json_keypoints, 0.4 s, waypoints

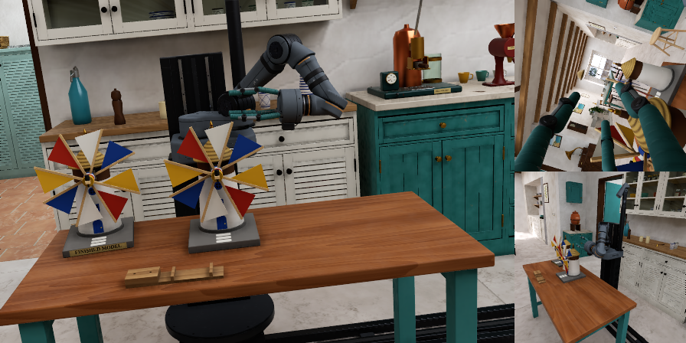R 411 118 367, 1 -100 7, -87 -4 -49, 70. Base. Camera 2079 52 583, -97 7 -24, 9 99 -9
{"arm": {"points": [410.3, 237.8, 358.6, 450.4, 119.9, 389.0, 372.0, 116.2, 344.6]}, "base": [0.0, 0.0, 0.000]}

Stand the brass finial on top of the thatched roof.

{"done": true}
